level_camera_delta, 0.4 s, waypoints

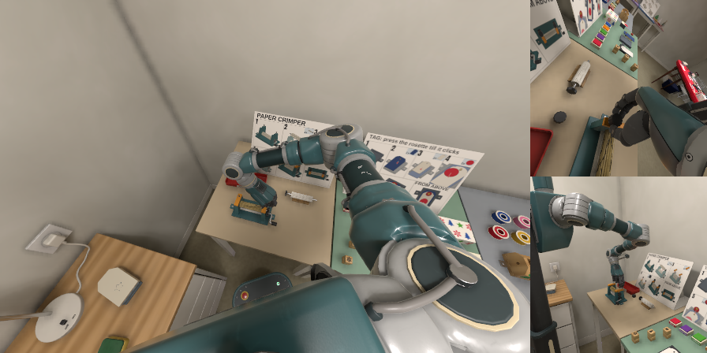R 3 661 306, 0 100 0, 89 0 -45, 19, tips 15 29 124, 23 64 125, 6 63 125, -10 43 56, -22 42 51. Base. Head -17 57. Camera 779, 0 84 54, 100 0 0

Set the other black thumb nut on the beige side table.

R546497488501556500485t501516495i499494498m500493497r500500500l500500500 B500500500
